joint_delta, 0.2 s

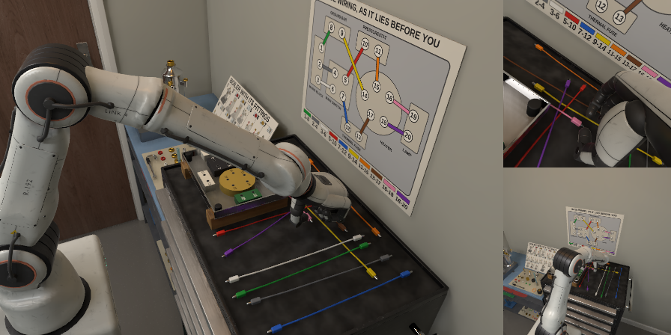R joints 13 19 107 38 30 -62, 688 -43 20, 1 14 -99, 99 12 3, 11, tips 24 43 155, 25 89 157, 9 62 105, -14 57 94, -30 56 85. Torso joints 527. Base. Camera 238 -651 740, 34 72 -60, 91 -42 0

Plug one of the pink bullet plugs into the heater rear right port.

R499500502508496496497t500501500i499499500m500500501r500501500l501500500 B500500500
